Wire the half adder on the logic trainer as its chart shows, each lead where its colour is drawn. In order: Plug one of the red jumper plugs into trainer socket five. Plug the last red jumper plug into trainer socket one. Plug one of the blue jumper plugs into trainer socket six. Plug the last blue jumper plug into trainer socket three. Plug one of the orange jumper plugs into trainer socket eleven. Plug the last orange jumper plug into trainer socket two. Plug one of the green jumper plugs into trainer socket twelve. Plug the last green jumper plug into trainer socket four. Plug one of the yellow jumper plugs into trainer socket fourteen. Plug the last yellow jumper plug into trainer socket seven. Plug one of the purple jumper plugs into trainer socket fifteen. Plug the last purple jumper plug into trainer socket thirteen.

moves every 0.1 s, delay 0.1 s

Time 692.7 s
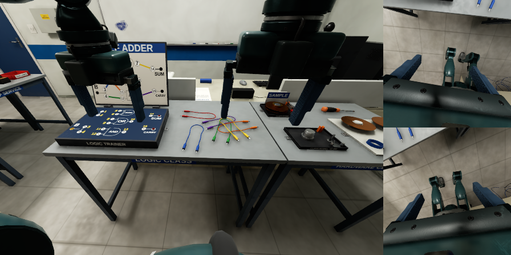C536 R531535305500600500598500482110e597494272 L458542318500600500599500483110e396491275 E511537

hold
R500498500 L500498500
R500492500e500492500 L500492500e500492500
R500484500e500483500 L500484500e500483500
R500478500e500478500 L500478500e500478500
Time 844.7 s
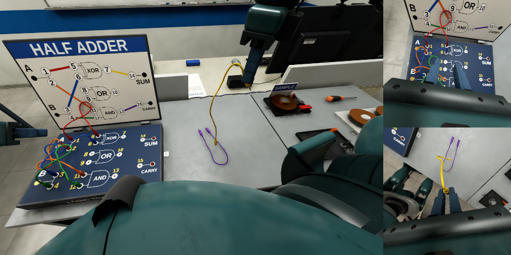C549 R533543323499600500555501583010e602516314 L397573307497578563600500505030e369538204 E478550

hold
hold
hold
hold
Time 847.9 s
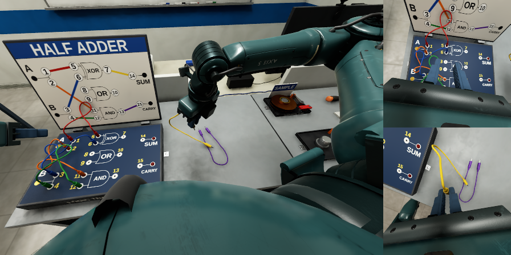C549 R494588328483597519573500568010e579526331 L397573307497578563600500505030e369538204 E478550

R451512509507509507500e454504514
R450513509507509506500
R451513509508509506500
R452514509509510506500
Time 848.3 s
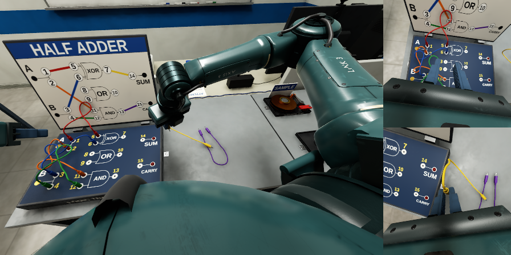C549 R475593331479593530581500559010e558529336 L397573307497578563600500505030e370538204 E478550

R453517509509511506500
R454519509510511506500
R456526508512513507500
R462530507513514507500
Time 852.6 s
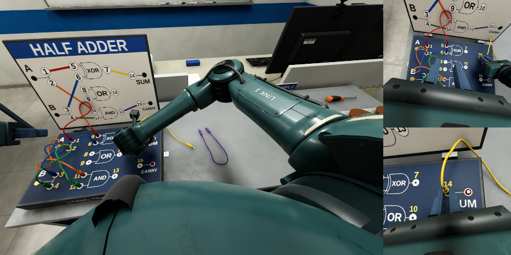C549 R448620337480577560595499532010e523548330 L397573307497578563600500505030e369538204 E478550

R500500500 L500501500
R501501499
R501501499
R501495497
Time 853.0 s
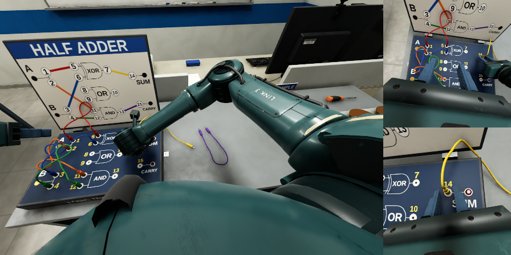C549 R448620337480577561595500532030e523548330 L397573307497578563600500505050e370538204 E478550

R502489495
R503483493 L502500500499499500500
R504479493499502499500 L504501501498498500500
R505476494496506499500 L512504504494496500500
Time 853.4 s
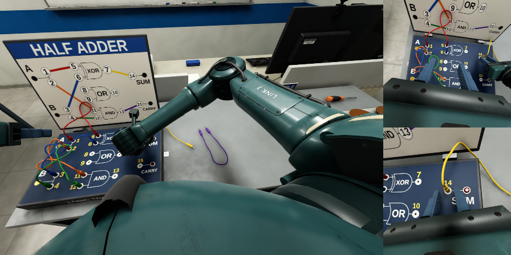C549 R449614334480577561595500531030e524545331 L397573307496578562600500506050e369538205 E478550

R508475498493510498500 L520507508490493499500
R516473505489516498500 L532510513484488498500
R524471512485520498500 L542513516479485496500e510497581
R532476519484522499500 L546514517478484495500e519495581
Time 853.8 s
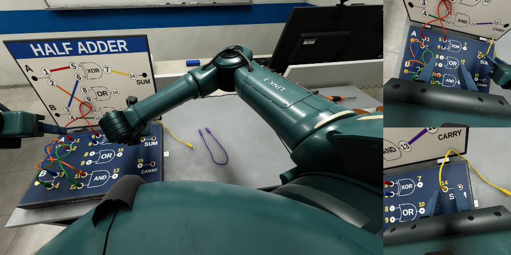C549 R455603335493585553599500513030e528539333 L408577311491589545598500520050e371538231 E478550

R537480523484522500500 L546514516478484495500e526497574
R541486524486520501500 L542513514480485494500e528501560
R542490525488518502500 L539512514483487493500e529502549
R543493525488517503500 L536511514485488492500
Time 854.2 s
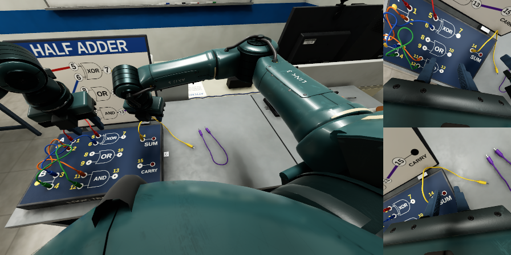C549 R471595345506595532598500481030e544537336 L427583318493599513591501542050e382537259 E478550

R544494526489516504500 L534510513486488492500
R544496527490516504500 L533510513486488491500
R543496527490515504500 L532510513487489491500
R543496526490515505500 L531510513488489491500
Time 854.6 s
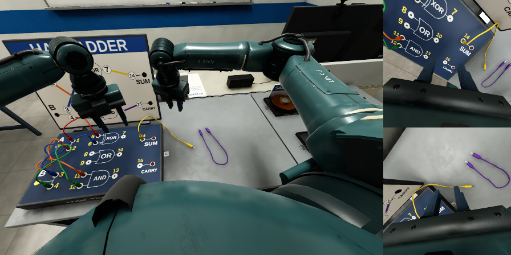C549 R493592358505599512589501455030e563538336 L444587325508599489580500560050e394541272 E478550

R544496527491515505500 L531510512488489490500
R544497527492515506500 L531509513489488489500
R543496527492515507500 L532510513489488489500
R544494527491516507500 L534512514489488488500
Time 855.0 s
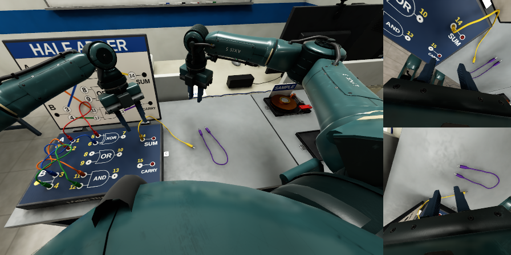C549 R512590369497600498576501435030e578539332 L458592331526593475568500573050e406547280 E478550

R542494526492516507500 L537514514489488487500
R533495521494513507500 L540518512490489487500e529516510
R524495514496509505500 L542522510492490488500
R513497508498505503500 L543526508494491490500
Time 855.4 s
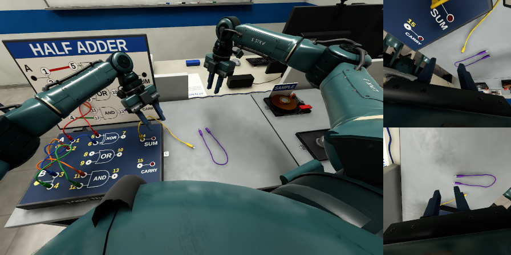C549 R526588378486599490563501422030e585540329 L472599336546583468557501582050e419554285 E478550

R505499504499503501500 L541530506495493491500
R501500501 L535536504496494492500
L527540503497495494500
L517534502498496496500
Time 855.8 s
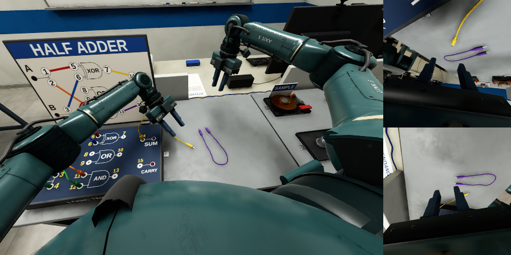C549 R528587379484598489560501420030e586540329 L489613338559573467548501588050e433564286 E478550

L509525501499497497500
L503513501
hold
L500500501
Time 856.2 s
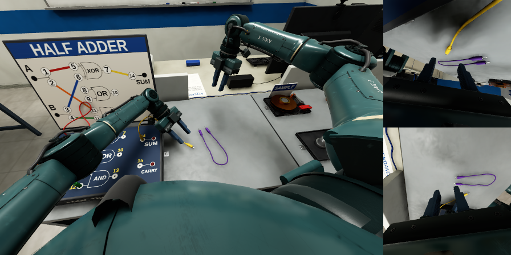C549 R528587379485598489560501420030e586540329 L493622339563571468545500589050e438567286 E478550

hold
hold
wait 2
L499500500
hold
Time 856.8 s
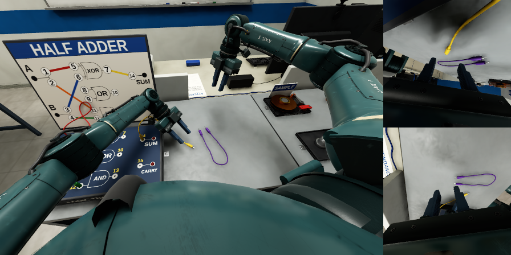C549 R528587379485598489560501420030e586540329 L492622339563571468545500589050e438567286 E478550

hold
hold
L503506498500501500480
L507513496500502500500
